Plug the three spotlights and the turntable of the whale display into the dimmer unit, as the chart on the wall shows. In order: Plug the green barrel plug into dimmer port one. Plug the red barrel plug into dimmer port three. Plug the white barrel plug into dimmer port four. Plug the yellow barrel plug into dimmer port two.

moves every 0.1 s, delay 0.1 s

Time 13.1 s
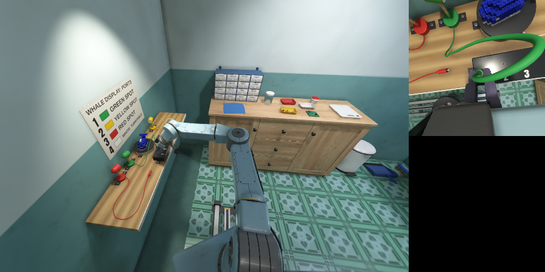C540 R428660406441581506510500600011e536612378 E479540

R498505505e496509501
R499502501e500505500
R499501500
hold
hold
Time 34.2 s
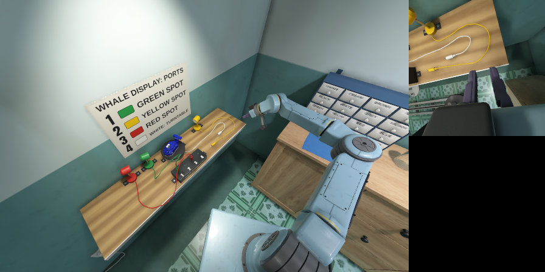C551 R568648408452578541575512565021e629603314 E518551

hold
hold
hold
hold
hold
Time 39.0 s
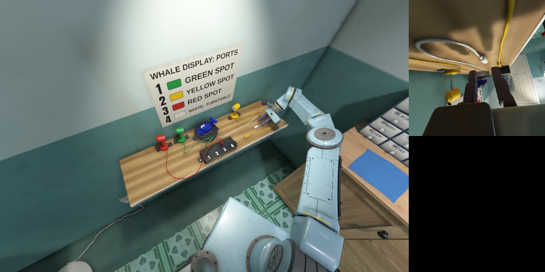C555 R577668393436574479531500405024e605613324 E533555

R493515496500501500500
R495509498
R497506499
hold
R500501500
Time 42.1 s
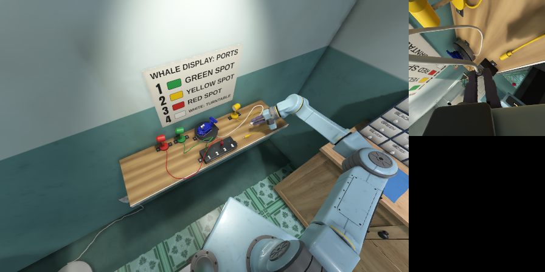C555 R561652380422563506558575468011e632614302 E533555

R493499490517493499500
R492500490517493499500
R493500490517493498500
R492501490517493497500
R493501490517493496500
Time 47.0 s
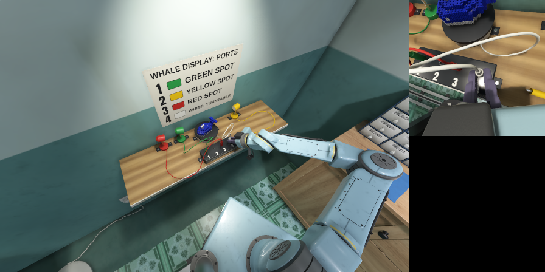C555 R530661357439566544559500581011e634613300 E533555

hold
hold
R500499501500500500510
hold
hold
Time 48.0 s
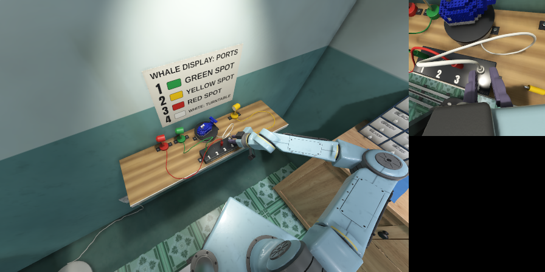C555 R531659355440567543559500581021e634611299 E533555

R517480490492504507500e515491478
R514487495489506509500e513502482
R511494500487506510500
R509496503486506511500
R508497504485507510500
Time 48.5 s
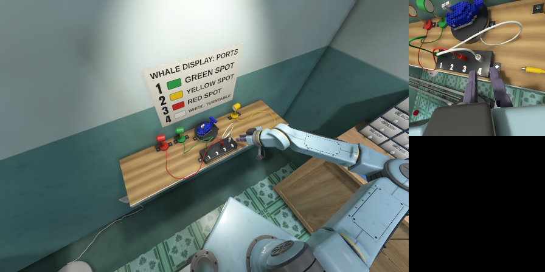C555 R539651352434565537564525572021e641608290 E533555

R508498505485507509500
R507499506485506509500
R508500506484506508500
R507500506484506507500e500514501
R507500506484506507500
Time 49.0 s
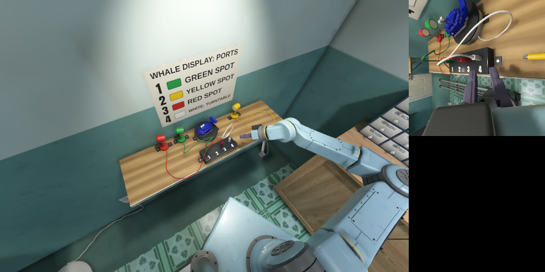C555 R543650355427563527566554552021e642614288 E533555

R507501507483506507500
R506501507483506506500
R506501506483506505500
R506501506483506504500
R507501507483506503500
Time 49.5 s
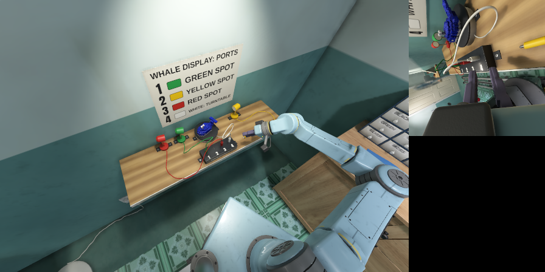C555 R547651359423562515563574522021e641619290 E533555

R507501507483506503500e496502506
R507501507483506502500
R506502507482506502500
R506502507482505501500
R507501507482505500500
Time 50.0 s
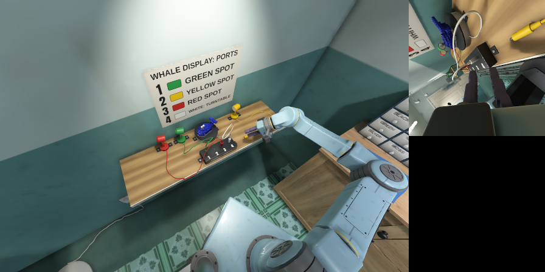C555 R551653363421562503561578489021e638618294 E533555

R507501507483506500500
R507501507483506499500e493496509
R507501507482506498500
R506501507482506498500
R507501507483506497500
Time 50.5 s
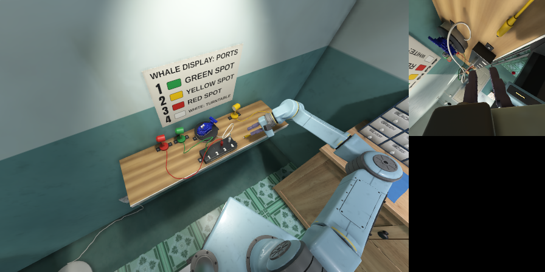C555 R555653367422562491559568456021e634614300 E533555

R507502507483506496500
R507502507483506496500
R507503507483506495500
R507503507483507494500
R506503507484507494500e487494513
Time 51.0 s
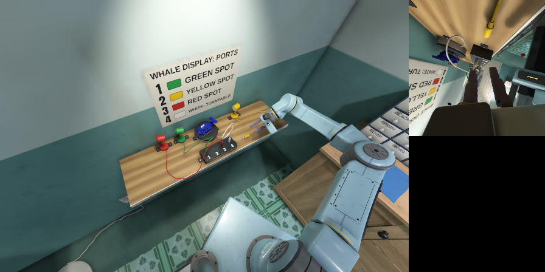C555 R559654371426564479557543430021e628609306 E533555

R506504507484506494500e487497511
R506506507484506493500e485497513
R506507508485507492500
R506508508486507492500
R505512508488506493500
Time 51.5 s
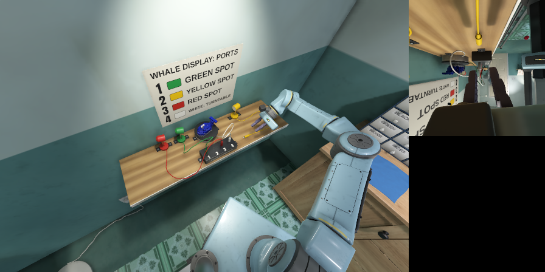C555 R562657375431566469550512415021e620606313 E533555

R503517508492504495500
R501516506496501498500
R500510504499500499500
hold
R501501500
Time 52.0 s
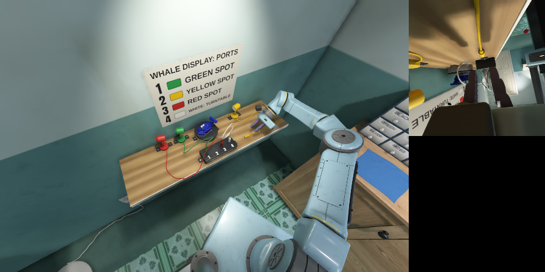C555 R564663378434567465547500412021e613608318 E533555

hold
hold
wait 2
R494508496500501500500
R488515492
R488518491500501500500e507513496
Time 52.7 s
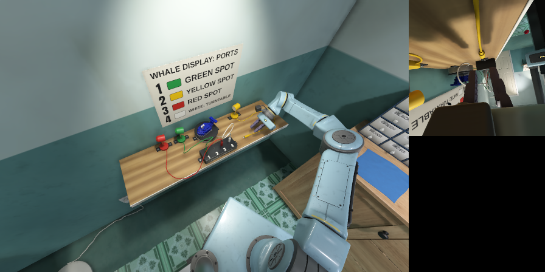C555 R563665377434567466546500411021e614609318 E533555

R489517492
R492513495
R495509497
R498506498
R499503499
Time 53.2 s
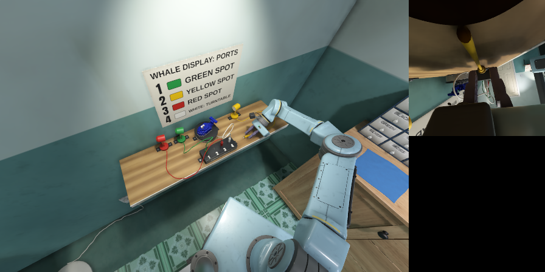C555 R557673374434567466546500411021e616614317 E533555

hold
hold
R500500500500500500479
hold
hold
hold
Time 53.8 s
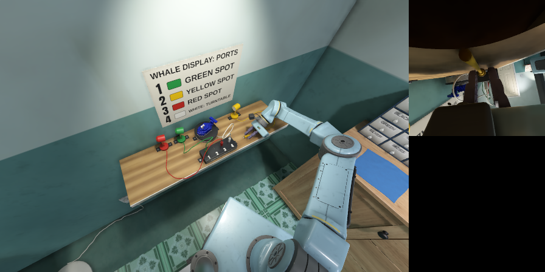C555 R557674373434567466546500411014e616614317 E533555

hold
hold
hold
hold
R501488493501499501500
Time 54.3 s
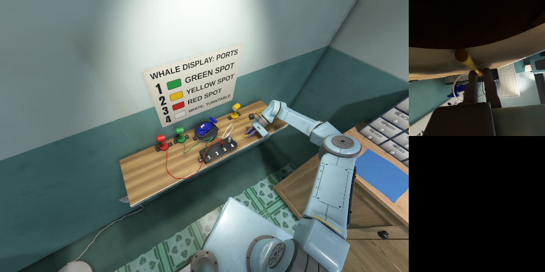C555 R557674373434567466546500411011e616614317 E533555

R501477487504498502500
R501476486509496505500
R500480489512494508500
R500484491514493509500e518503483
R499486492515493508500e517505483
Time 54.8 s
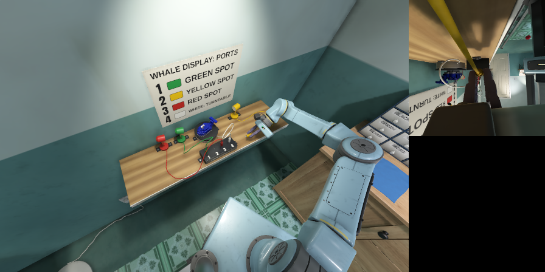C555 R557663368430565471551518416011e623609310 E533555

R498488493516493507500
R497489492516493507500
R496490492516494507500
R495490492516494506500
R495490492517494504500
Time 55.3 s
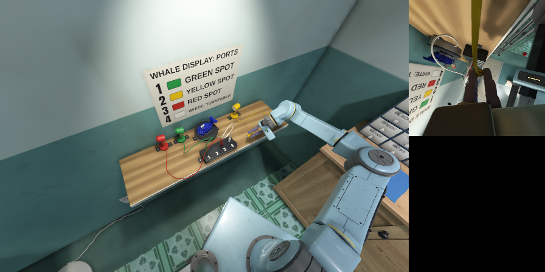C555 R556657363424562482556549433011e632612302 E533555

R494491492517494504500e510507488
R493493492517494503500e509510489
R492494492517494503500e509506488
R491494492517494502500e508504489
R490495492517495501500e507506491
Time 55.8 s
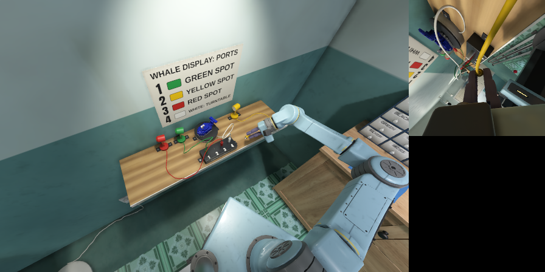C555 R552652359421561493558571460011e637615296 E533555

R490496493518494500500
R490498493518494500500
R489499493517494499500
R489499493517494498500
R488499493518494497500
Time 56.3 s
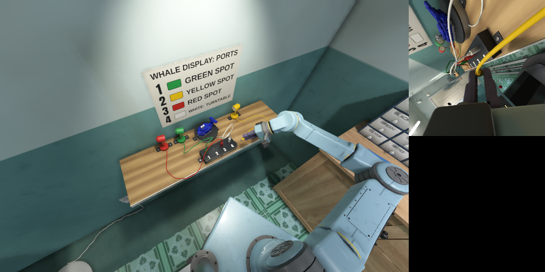C555 R546651355421562505561579493011e640617292 E533555

R488500494517494497500e502500498
R489501494517494496500e501500499
R489501494517494496500
R488501493517494495500
R488501494516494494500
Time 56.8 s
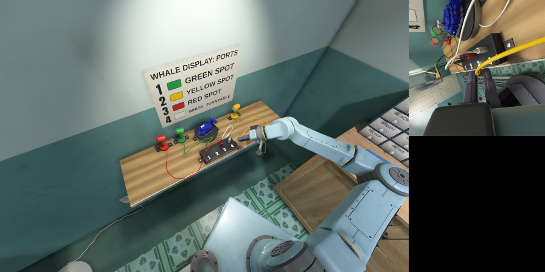C555 R539651351424563517565571526011e641616291 E533555

R489500494515494493500
R489501494515493492500
R488501494515493492500e496485505
R488501494515493492500
R488501494515493491500
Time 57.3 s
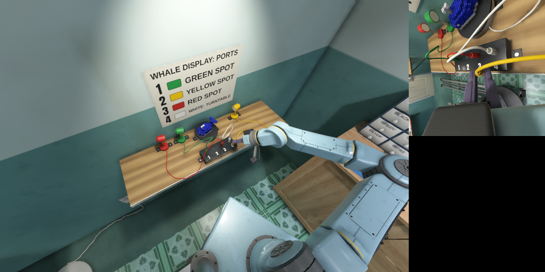C555 R533651348430566527568550553011e639607293 E533555

R488501494514493490500
R488501494513493490500
R489501495513492489500e489487511
R487501495512492489500e485488514
R484502496511492489500
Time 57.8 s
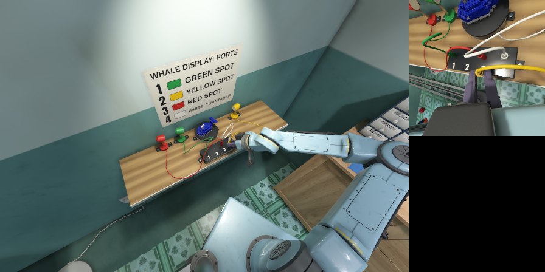C555 R526652344439571535565520573011e633597298 E533555

R477505497510493489500
R471508500508494491500
R472510503505496495500
R477509505
R486506504
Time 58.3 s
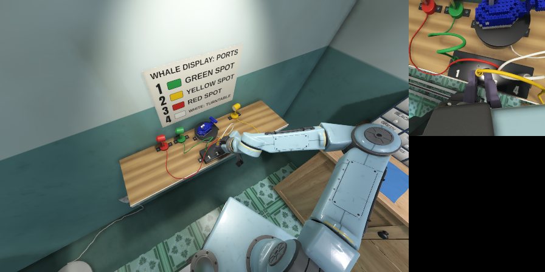C555 R513655344446574539558500581011e619593311 E533555

R493503503
hold
hold
hold
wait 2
R500502500
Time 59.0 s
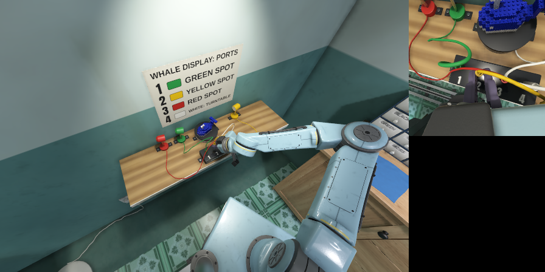C555 R510657345446574539558500581011e616595315 E533555

R501504500
R501504500
R501504500
R500506500
R500507500
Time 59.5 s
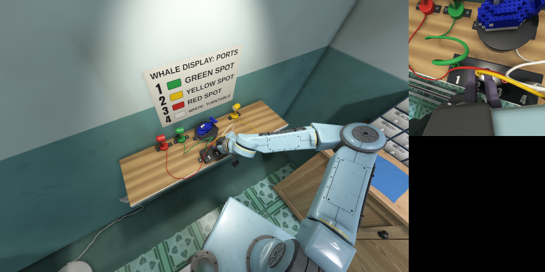C555 R510659345445574539558500581011e616597315 E533555

R500508500
R501509500
R501511500
R500512500
R500510500
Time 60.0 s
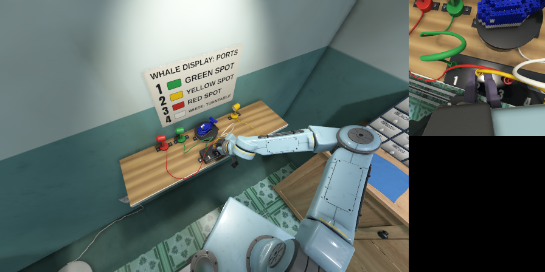C555 R510662345445573540558499581011e616601315 E533555

hold
hold
R501505500
R501503500
R500501500
R500499500
